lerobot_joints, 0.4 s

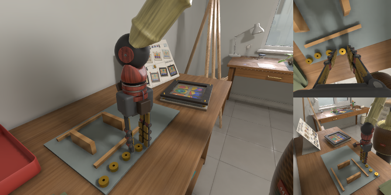R joints 1 18 46 77 0 39 -145, 616 -7 881, -1 0 -100, -58 -81 0, 37. Torso joints 249. Base. Camera 490 336 1218, 24 -86 -44, -97 -26 -1
{"j1.pos": 0.8, "j2.pos": 17.9, "j3.pos": 45.9, "j4.pos": 76.8, "j5.pos": 0.0, "j6.pos": 39.5, "j7.pos": -145.1, "grip.pos": 28, "t1.pos": 249.4, "forward.pos": 0.0, "left.pos": 0.0, "turn_left.pos": 0.0}

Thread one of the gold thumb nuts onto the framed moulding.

{"j1.pos": 0.8, "j2.pos": 18.6, "j3.pos": 46.3, "j4.pos": 76.6, "j5.pos": 0.0, "j6.pos": 38.6, "j7.pos": -145.0, "grip.pos": 15, "t1.pos": 249.4, "forward.pos": 0.1, "left.pos": 0.0, "turn_left.pos": 0.0}
